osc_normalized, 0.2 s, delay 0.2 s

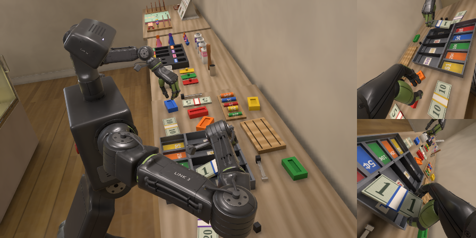R 402 -125 130, 33 -9 -94, 26 96 0, 59, tips 15 11 124, 24 85 125, 7 85 125, -10 43 56, -22 42 50. L 355 338 182, 0 -1 -100, -63 78 0, 16, tips 15 -31 124, 24 -63 125, 6 -63 125, -10 -41 66, -21 -39 60. Base. Camera -1 -879 847, 25 81 -53, 92 -37 -12

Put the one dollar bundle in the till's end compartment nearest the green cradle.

[-0.004, -0.006, -0.083, 0.007, 0.029, -0.028, 0.07, 0.000, 0.000, 0.000, 0.000, 0.000, 0.000, 0.000, 0.000, 0.000, 0.000, 0.000, 0.000, 0.000, 0.000, 0.000, 0.000, 0.000, 0.000, 0.000, 0.000, 0.000, 0.66, 0.000, 0.000, 0.000, 0.000, 0.000, 0.000, 0.000, 0.000, 0.000, 0.000, 0.000, 0.000, 0.000, 0.000, 0.000, 0.000, 0.000, 0.000]
